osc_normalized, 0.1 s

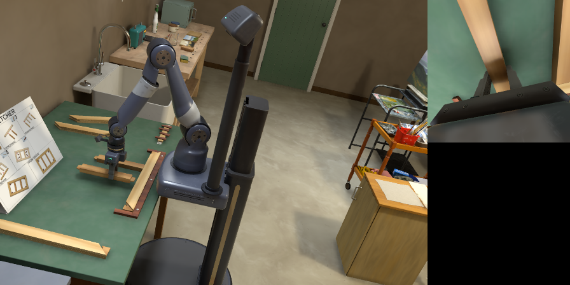R 358 124 51, 0 0 -100, -2 -100 0, 35. Base. Camera -11 1493 1002, -1 -89 -46, -98 -9 20

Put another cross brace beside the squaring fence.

[0.000, 0.000, 0.000, 0.000, 0.000, 0.000, 0.54, 0.000, 0.000, 0.000]
